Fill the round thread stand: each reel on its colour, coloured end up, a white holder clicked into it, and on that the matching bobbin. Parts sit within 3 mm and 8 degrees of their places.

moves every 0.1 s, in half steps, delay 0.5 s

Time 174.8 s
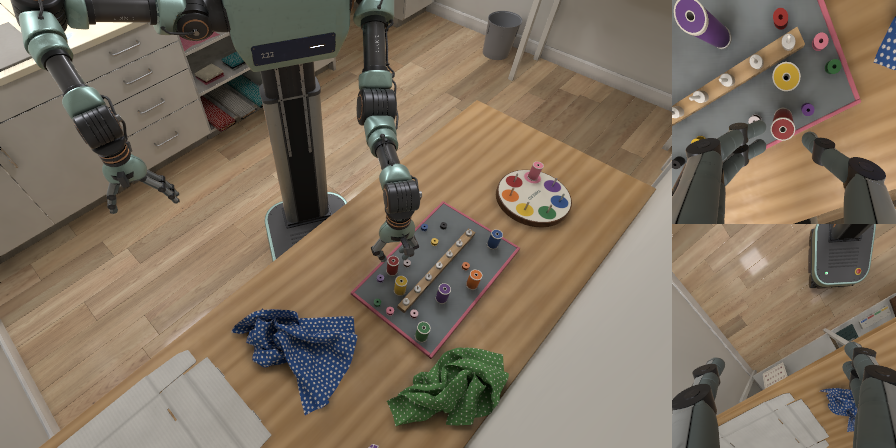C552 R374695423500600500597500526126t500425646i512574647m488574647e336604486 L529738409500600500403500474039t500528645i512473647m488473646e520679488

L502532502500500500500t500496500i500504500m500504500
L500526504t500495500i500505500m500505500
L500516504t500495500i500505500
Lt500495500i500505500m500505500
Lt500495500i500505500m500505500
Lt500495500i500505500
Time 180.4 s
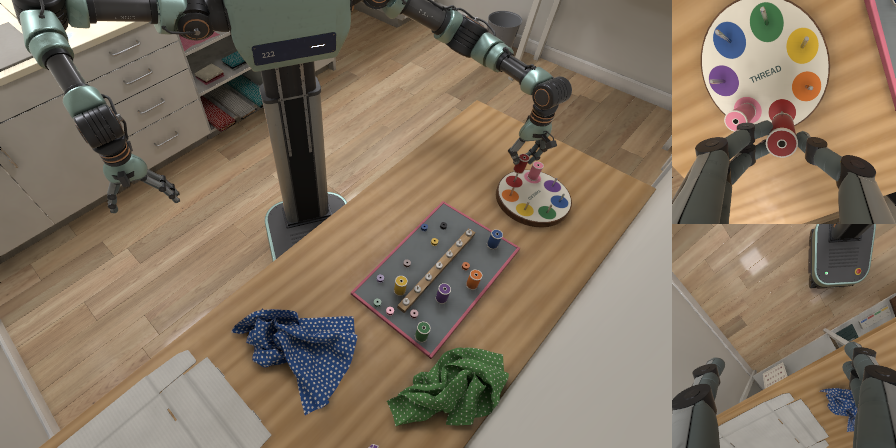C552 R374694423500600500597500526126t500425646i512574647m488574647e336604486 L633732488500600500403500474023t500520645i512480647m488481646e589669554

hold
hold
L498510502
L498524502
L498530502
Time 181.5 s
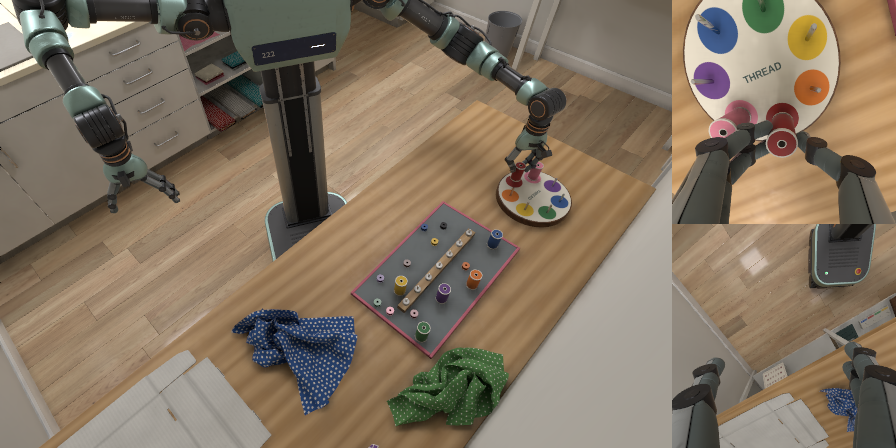C552 R374694423500600500597500526126t500425646i512574647m488574647e336604486 L633742488500600500403500474023t500520645i512480647m488481646e586674552

Lt500503500i500497500m500497500
Lt500503500i500497500m500497500
Lm500497500
Lt500502500
L500496502t500504500i500497500m500496500
L500486502i500497500
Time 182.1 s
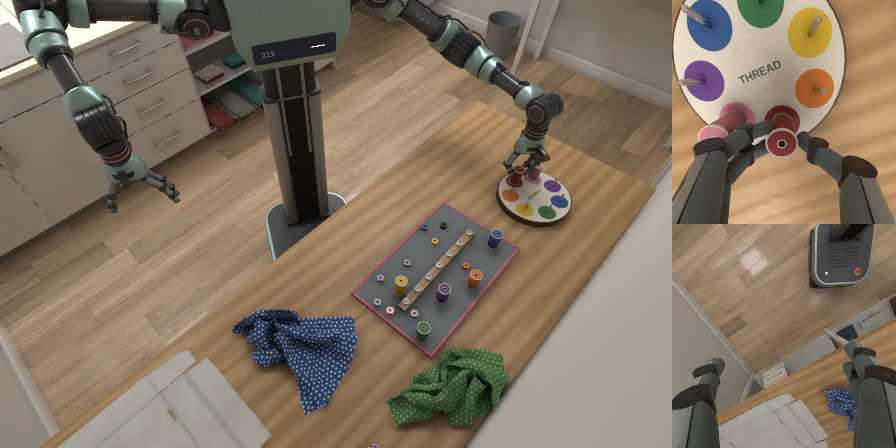C552 R374694423500600500597500526126t500425646i512574647m488574647e336604486 L633744488500600500403500474031t500524646i512476647m488477647e585675551

L498474502
L492458499
L481448494500498500500
L455460481
L428482471500498500500
L407498461500498500500
L398502456500496500500
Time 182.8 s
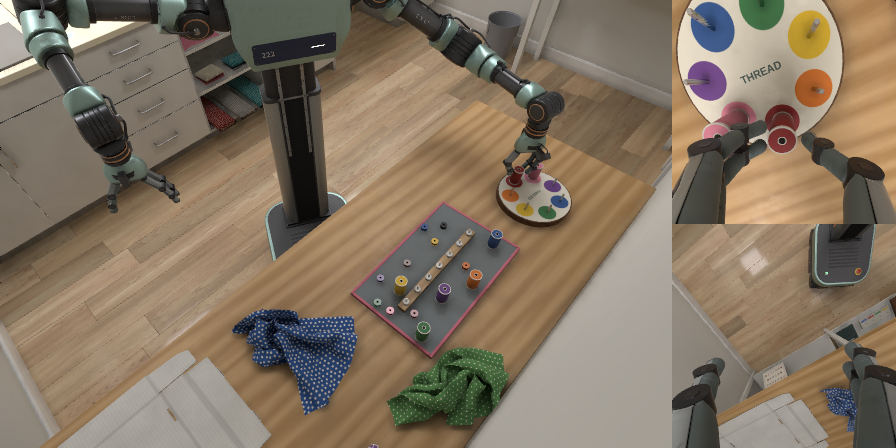C552 R374694423500600500597500526126t500425646i512574647m488574647e336604485 L633741488500600500403500474038t500528646i512473647m488473647e587673553

L391504453
L389502453498496502500
L392502455
L394502457500496500500
L392502455500496500500
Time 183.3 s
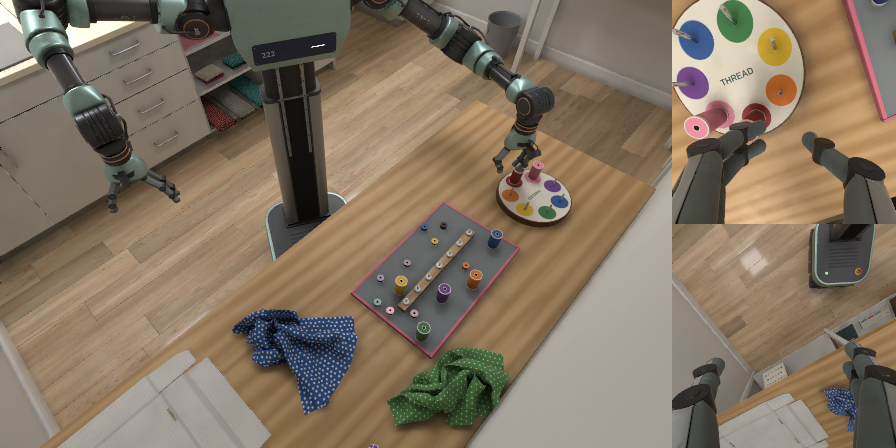C552 R374694423500600500597500526126t500425646i512574647m488574647e337604485 L617735481500600500404500473039t500528646i512473647m488473647e583677553

L391502453500496500500
L394502455500496500500
L394502455
L394502455500496502500
L396502454
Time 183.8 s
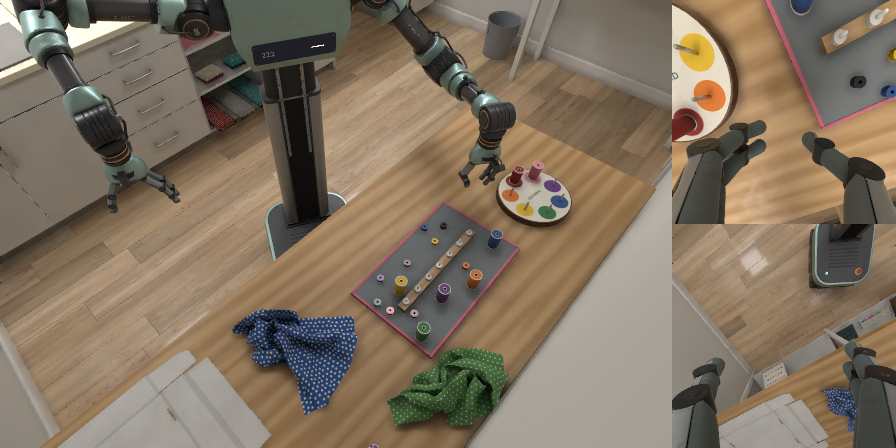C552 R374694423500600500597500526126t500425646i512574647m488574647e336604486 L590736469500600500405500469039t500528646i512473647m488473647e567692544

L396504456500498500500
L404502459500498500500
L417502466500498500500
L434500472500498500500
L456500483
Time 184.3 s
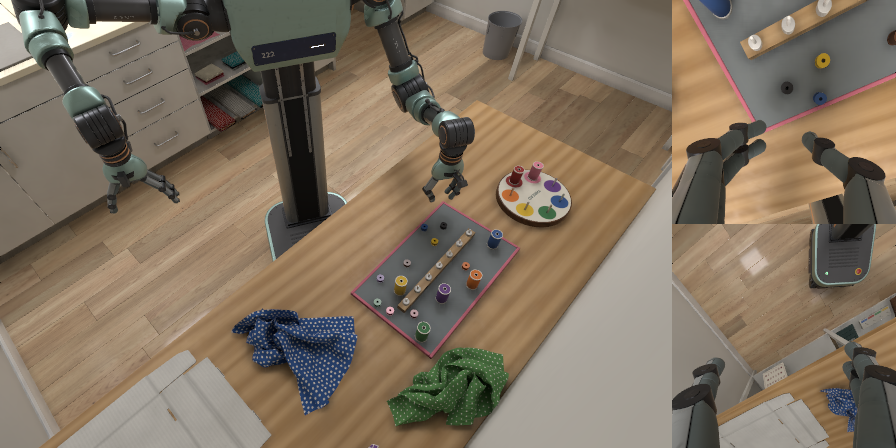C552 R374694423500600500597500526126t500425646i512574647m488574647e336604486 L559737455500600500406499466039t500528646i512473647m488473647e541702529

L473500491
L488500497
hold
hold
hold
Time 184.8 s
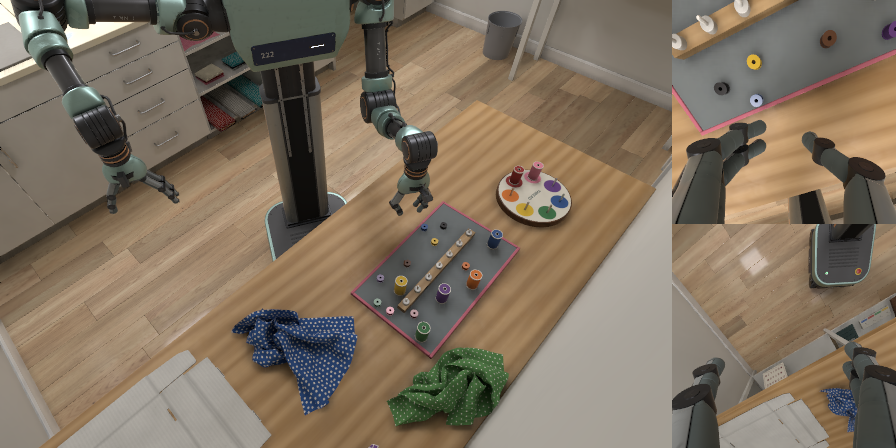C552 R374695423500600500597500526126t500425646i512574647m488574647e336604486 L541737446500600500407500465039t500528646i512473647m488473647e521702520

hold
L504500503
hold
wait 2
L502498502 B503498501
B510494503
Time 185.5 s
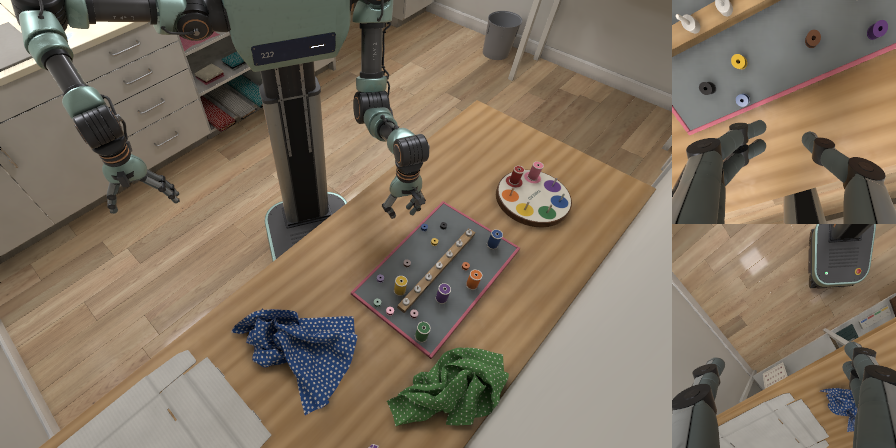C552 R374694423500600500597500526126t500425646i512574647m488574647e336604486 L538737445500600500407500464039t500528646i512473647m488473647e519702519

B521487506
B532479508
B542473511
B550469513
B555466515
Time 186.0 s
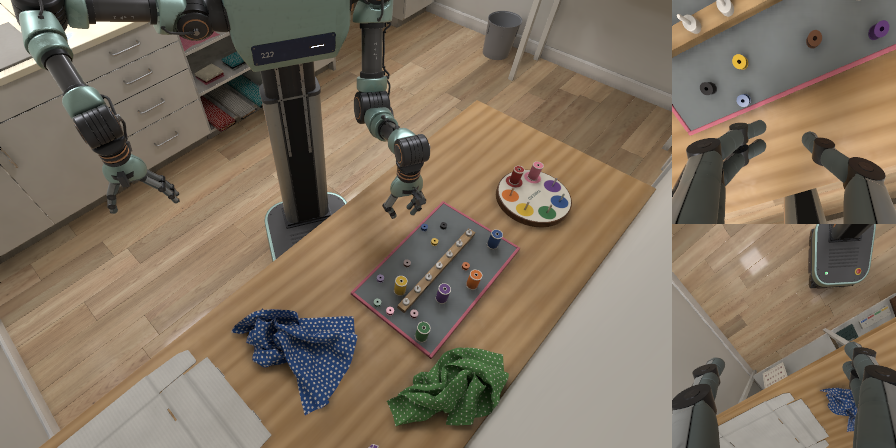C552 R374694421500600500597500526126t500425646i512574647m488574647e336604483 L538737444500600500407500464039t500528646i512473647m488473647e519702518

B556465515
B555465515
B552468514
B547470514
B539476511
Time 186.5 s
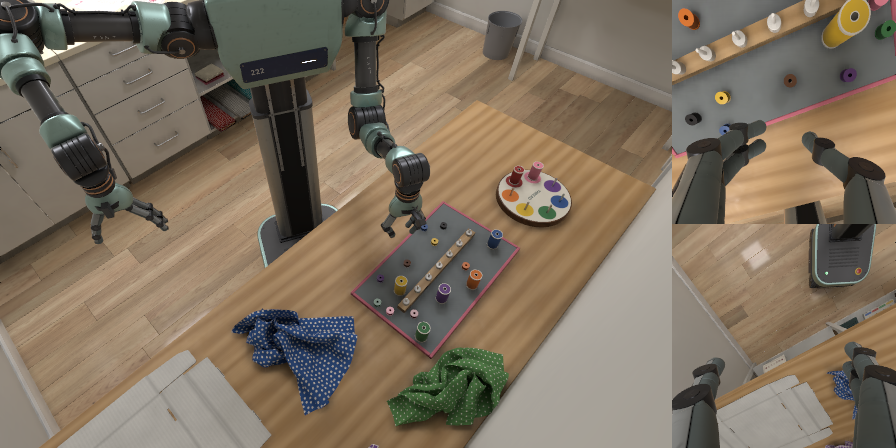C552 R372695393500600500595500530126t500425646i512574647m488574647e332603454 L535738422500600500408500460039t500528646i512473647m488473647e513702495

B529481508
B519488505
hold
hold
hold
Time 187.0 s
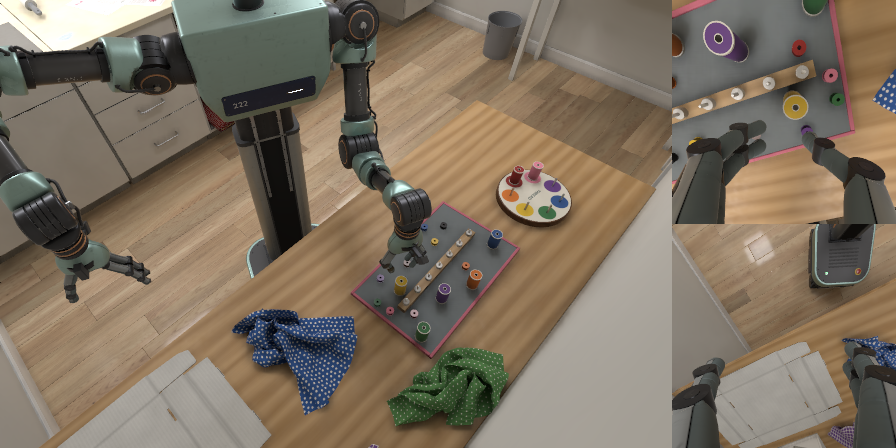C552 R371695357500600501594500535126t500425646i512574647m488574647e328604419 L533738395500600500410500456039t500528646i512473647m488473647e507702470

hold
hold
hold
hold
hold
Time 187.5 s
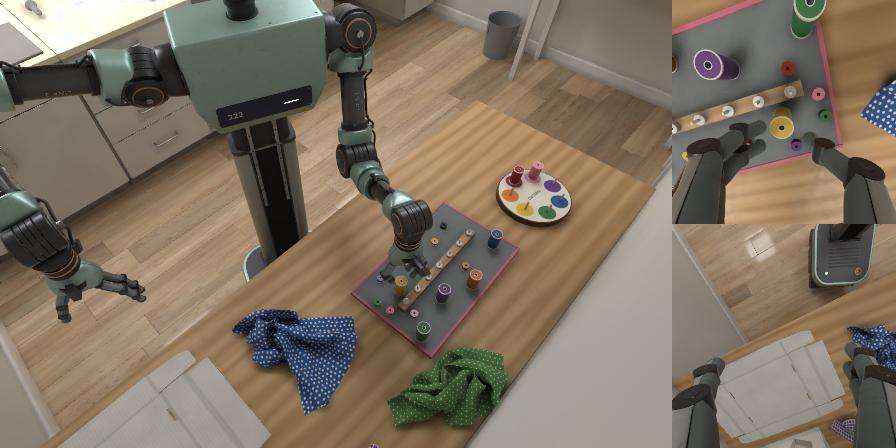C552 R372694355500600500594500535126t500425646i512574647m488574647e327604413 L533737394500600500411500455039t500528646i512473647m488473647e506702465

hold
hold
hold
L502504500
L502508500
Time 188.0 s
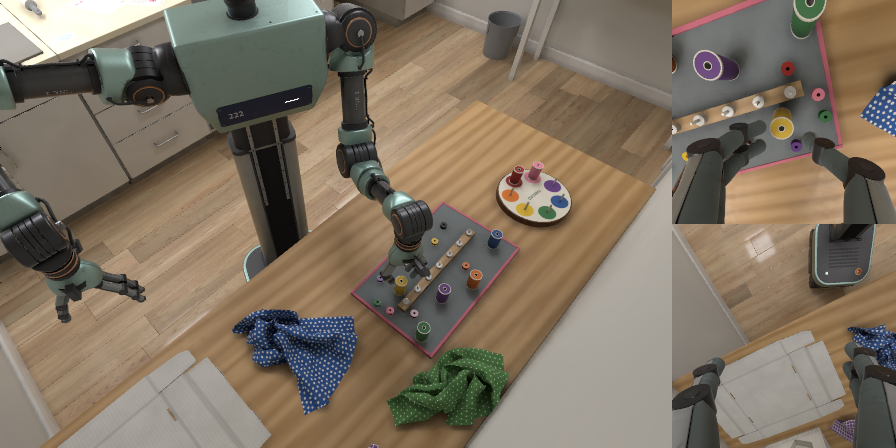C552 R371695354500600500594500535126t500425646i512574647m488574647e327604413 L532738393500600500411500455039t500528646i512473647m488473647e506702465

L502508502
hold
hold
hold
L500512502
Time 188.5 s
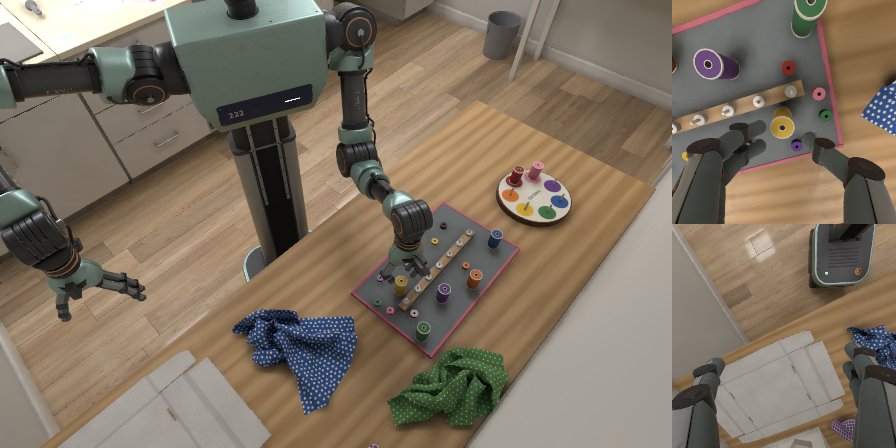C552 R371695354500600500594500535126t500425646i512574647m488574647e327604413 L533739393500600500411500455039t500528646i512473647m488473647e506702465

L500524502
L500534502
L500532502t500496500i500505500m500504500
L500526504t500495500i500506500m500505500
L500516504t500495500m500505500
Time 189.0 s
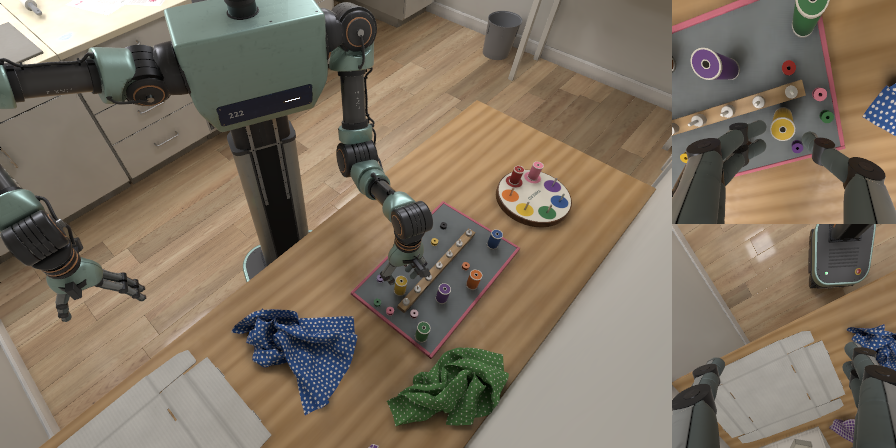C552 R371694354500600500594500535126t500425646i512574647m488574647e327604413 L533741393500600500411500455039t500528646i512473647m488473647e506702465

Lt500495500i500506500m500505500
Lt500495500i500506500m500505500
Lt500495500i500506500m500505500
Lt500500499i500501500m500505500
Lt500496498i500504498m500502499
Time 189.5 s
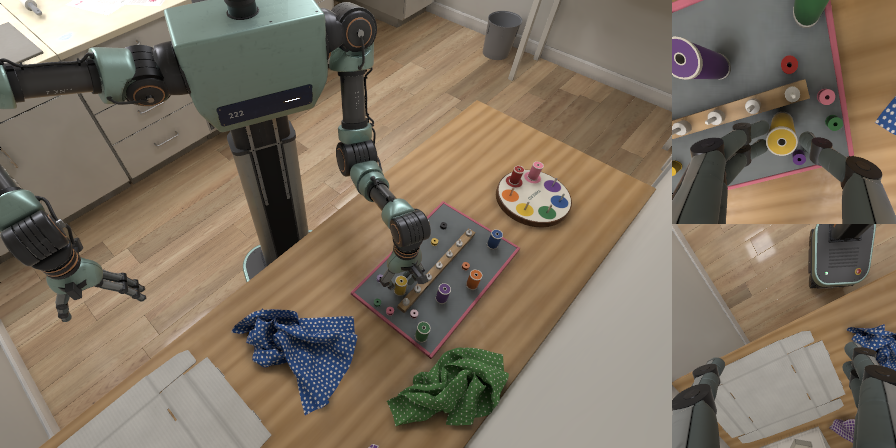C552 R371694354500600500594500535126t500425646i512574647m488574647e327604413 L533747393500600500411500455030t500524646i512477647m488477647e506703467

L500498502t500491497i500507497m500505498
L500488502t500486496i500509497m500507497
L502472502t500489497i500507498m500506498
L512448499i500508498
L526432497m500507498
L557436491i500509497
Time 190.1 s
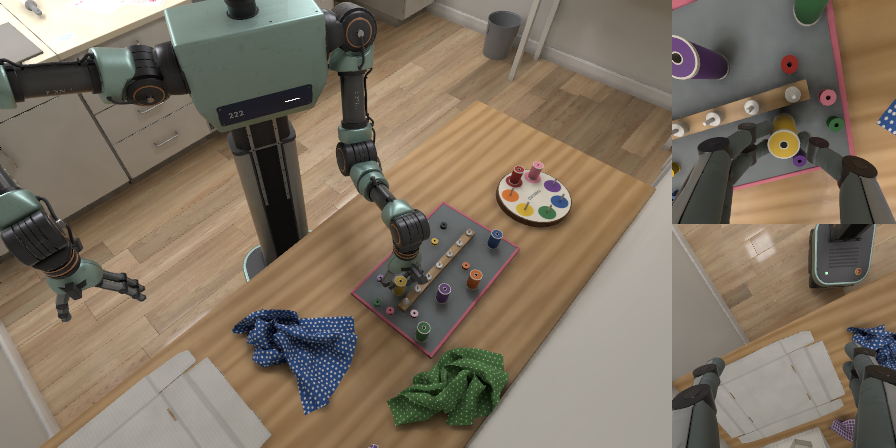C552 R371694354500600500594500535126t500425646i512574647m488574647e327604413 L533747393500600500411500455024t500522645i512481647m488481647e506703467

L587452485
L611468482
L617482484
L619490487
L620492491t500489496
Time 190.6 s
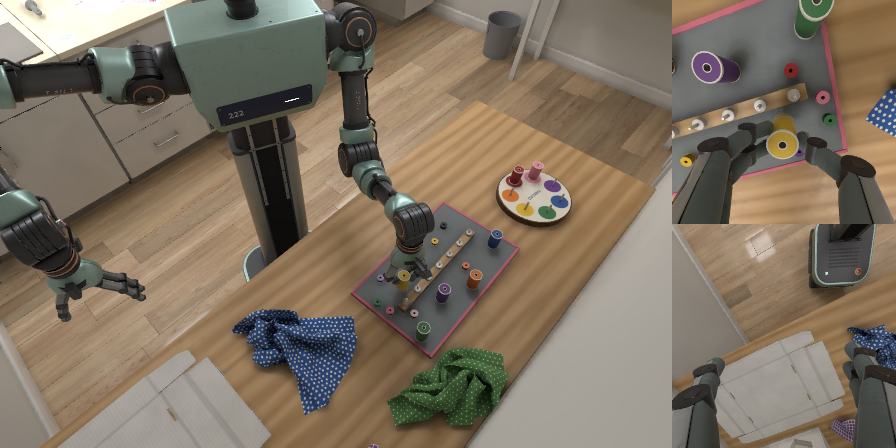C552 R371695354500600500594500535126t500425646i512574647m488574647e327604413 L538735392500600500411500455022t500520645i512481647m488481646e511701463

L618494496t500488496i500510497m500508497
L617496502t500487495i500511496m500509497
L619496514
L616496524
L614494539
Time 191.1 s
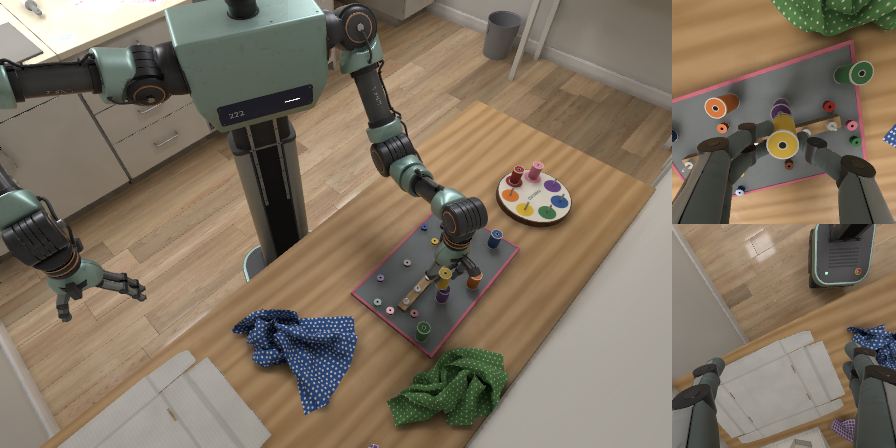C552 R372694354500600500594500535126t500425646i512574647m488574647e327604413 L564731388499600500411500455022t500520645i512481647m488481646e536691458

L605496552
L599494568
L589496582
L576496591
L567496603
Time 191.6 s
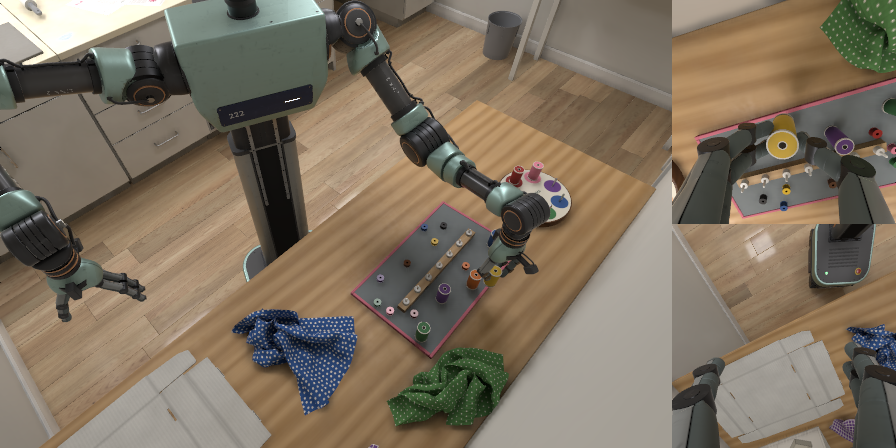C552 R372694354500600500594500535126t500425646i512574647m488574647e327604413 L597730392499600500411499455022t500520645i512481647m488481646e552678457

L558496608
L548496611
L540496612
L536496612
L532496617
